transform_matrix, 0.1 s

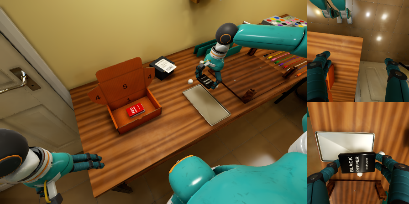R 434 -374 135, 1 1 -100, 100 1 1, 80, tips 0 -50 146, 12 47 147, -12 47 146. L 331 268 194, -1 0 -100, 1 100 0, 126, tips 0 75 146, 12 -74 147, -12 -74 147. Base. Camera 164 101 631, 49 -30 -82, -54 -84 -1
right matrix: -0.008 1.000 0.007 0.434 1.000 0.008 0.008 -0.374 0.008 0.007 -1.000 0.135; gripper: 0.080; thumb: 0.000 -0.050 0.146; index: 0.012 0.047 0.147; middle: -0.012 0.047 0.146
left matrix: -1.000 0.014 -0.010 0.331 0.014 1.000 -0.002 0.268 0.010 -0.002 -1.000 0.194; gripper: 0.126; thumb: 0.000 0.075 0.146; index: 0.012 -0.074 0.147; middle: -0.012 -0.074 0.147
base: 0.000 0.000 0.000

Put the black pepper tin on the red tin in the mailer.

right matrix: -0.259 0.966 0.004 0.451 0.966 0.258 0.010 -0.320 0.008 0.007 -1.000 0.146; gripper: 0.065; thumb: 0.000 -0.031 0.145; index: 0.012 0.033 0.146; middle: -0.012 0.033 0.146
left matrix: -1.000 0.014 -0.011 0.332 0.014 1.000 -0.003 0.269 0.011 -0.003 -1.000 0.194; thumb: 0.000 0.075 0.145; index: 0.012 -0.074 0.146; middle: -0.012 -0.074 0.146
